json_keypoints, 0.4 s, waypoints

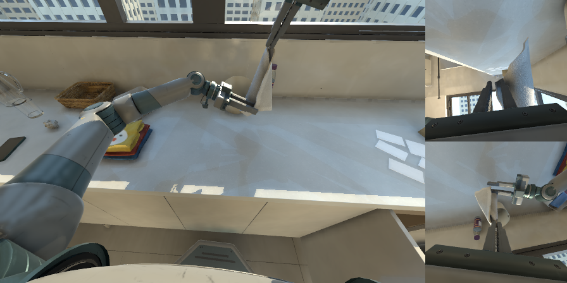R 672 -122 406, 48 13 -87, 14 96 23, 4. L 647 -115 177, -6 -94 -34, 100 -7 0, 23. Base. Head 6 48. Camera 135 7 522, 67 7 -74, 10 -99 0
{"right": {"points": [614.8, -137.2, 509.6, 670.7, -133.0, 402.9, 674.1, -110.1, 408.2]}, "left": {"points": [654.0, -2.0, 217.7, 668.2, -116.0, 176.8, 625.0, -113.1, 176.7]}, "base": [0.0, 0.0, 0.000], "head": [0.100, 0.829]}

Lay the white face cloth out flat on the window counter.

{"right": {"points": [614.7, -136.8, 509.8, 670.6, -133.2, 403.0, 674.2, -109.5, 408.5]}, "left": {"points": [655.5, -2.4, 217.6, 665.6, -116.1, 176.7, 630.5, -113.7, 176.7]}, "base": [0.0, 0.0, -0.001]}
